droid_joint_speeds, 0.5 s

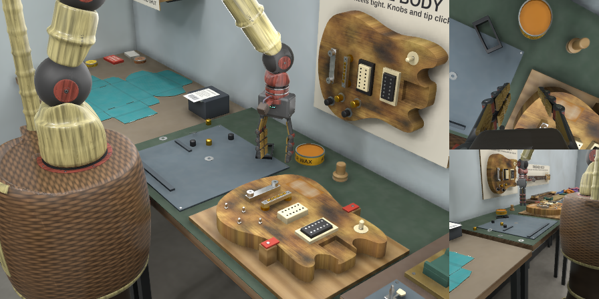R joints 6 19 37 91 -1 34 -40, 572 -62 922, -1 -1 -100, 57 -82 0, 66. Torso joints 288. Base. Camera -165 -1270 1695, 38 79 -47, 90 -44 -2

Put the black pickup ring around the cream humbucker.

[-0.44, 0.32, -0.06, -0.30, -0.02, 0.05, -0.05, 0.50, 0.000, 0.000, 0.000, 0.000]
